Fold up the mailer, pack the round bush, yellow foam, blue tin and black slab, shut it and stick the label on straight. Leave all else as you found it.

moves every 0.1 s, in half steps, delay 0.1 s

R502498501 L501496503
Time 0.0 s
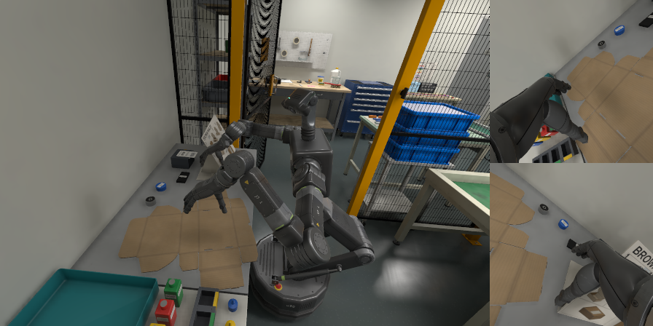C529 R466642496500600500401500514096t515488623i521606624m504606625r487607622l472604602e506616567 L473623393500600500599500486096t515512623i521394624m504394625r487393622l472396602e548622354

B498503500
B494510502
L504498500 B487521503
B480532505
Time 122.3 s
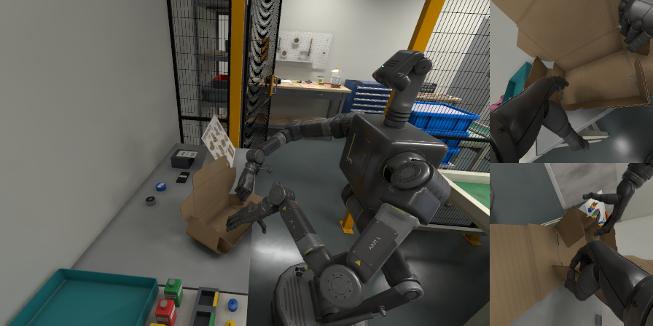C529 R501667460454589496508500400000t517536606i519550607m507545563r490543556l478542551e574605536 L509662407496600500598504482096t515522618i521384618m504383619r487383616l472387596e566630332

L506556475499520494500
L515552480499516496500
L520540483500510498500
R502502498500502500500 L525524488500500500500
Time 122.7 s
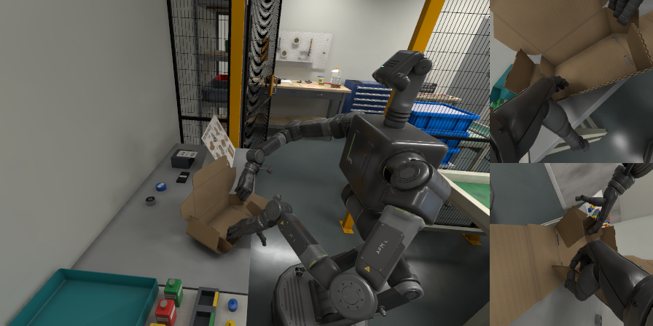C529 R501667460454589496508500400000t517536606i519550607m507545563r490543556l478542551e574605536 L510673402501600500595499469096t515522618i521385618m504383619r487383616l472387596e570629325

R501502496 L532510497500492502500
R501502492500504500500 L537502505500486500500
R501502490502506500500 L538498511500482500500
R501502490502506500500 L536498513500482500500
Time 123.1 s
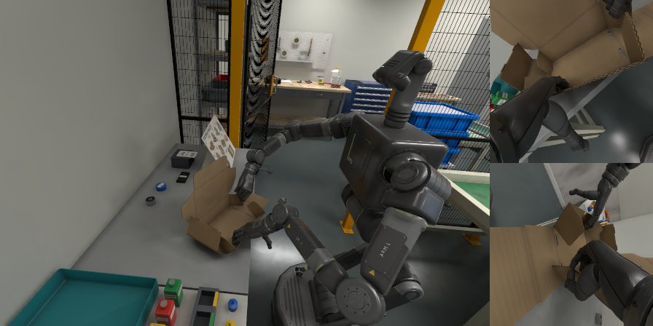C529 R501667459454589498505500400000t517536606i519550607m507545563r490543556l478542551e574605535 L517675402500600500597500476096t515522618i521385618m504383619r487382616l472387596e574632325

R499500490500506500500 L538500515500482500500r500501500
R499502490500506500500 L539500517500480500500
R501502490500506500500 L537500519500480500500
R501502490500506500500 L535498519500480500500
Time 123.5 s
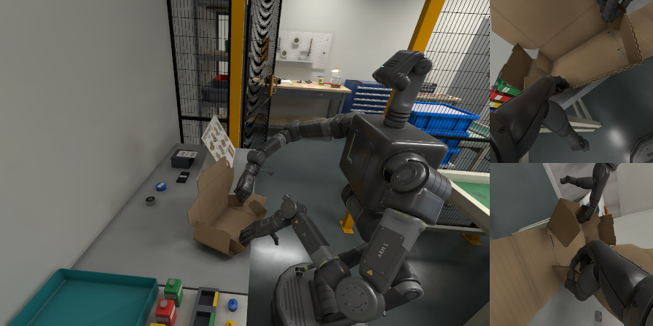C529 R500667457453588499501500400000t517536606i519550607m507545563r490543556l478542551e573605535 L523675405500600500599500487096t515522617i521385618m504383619r487382615l472387596e577635328

R501502490500506500500t503515492 L535498519500482498500e506518529
R499502490500506500500 L535498519500480498500e505518532
R501502490500506500500 L531500520500482500500r501502501
L520500513500488500500
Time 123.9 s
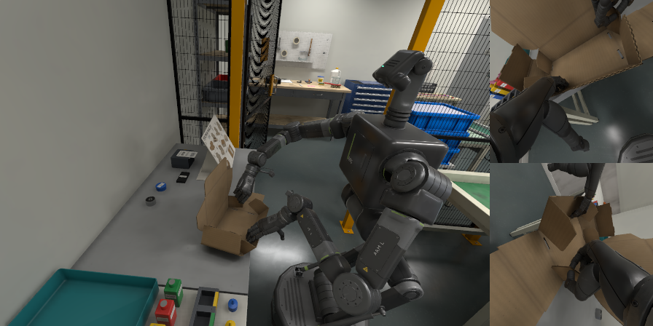C529 R500667456453588501497500400000t517536606i519550607m507545563r490543556l478542551e573606534 L530675409500600500600500500096t515522617i521385618m504383619r487382615l472387596e578639333

hold
Lr500502501
hold
hold
L483480496500504500500
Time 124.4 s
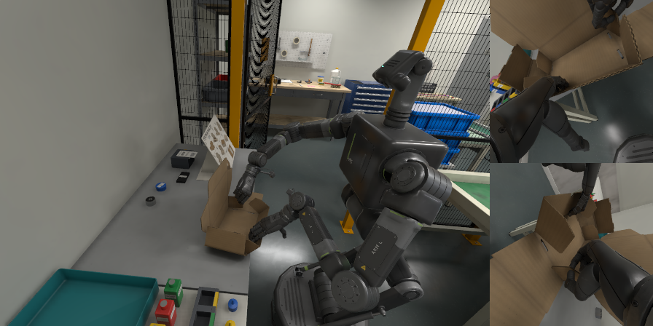C529 R500667455453588502496500400000t517536606i519550607m507545563r490543556l478542551e572606533 L531675410500600500600500504096t515522617i521384618m504383619r488383616l472387596e579641336

L469456494500506502500
L464418489501510508500
L473394482500514512500r500499500
L473390466500520512500e463454457
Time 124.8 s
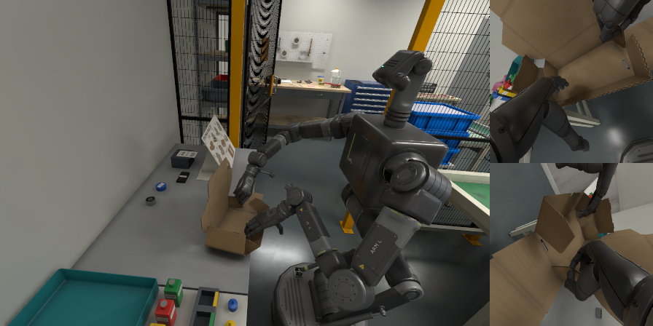C529 R500667455453588502496500400000t517536606i519550607m507545563r490543556l478542551e572606533 L526665409497600500600503499096t515522617i521385618m504383619r488384616l472387596e575639335

L464398447499524508500
L453408430501528506500
R500500500 L450420418503528506500
L446448407503524506500
